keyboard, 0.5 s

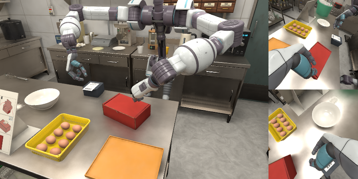R -353 474 1037, 73 65 -24, -68 71 -15, 6, tips 22 39 151, 24 76 153, 9 54 90. L 38 471 793, 16 70 69, 90 -39 19, 13, tips 21 -41 153, 30 -74 155, 5 -75 154. Base. Camera 1464, -1 49 87, 100 2 0

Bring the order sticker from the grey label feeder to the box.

R> a48 f28 w28 i4 e16 l12 z15 index 1 1 0 L> a6 f4 w14 k10 e16 j6 x1
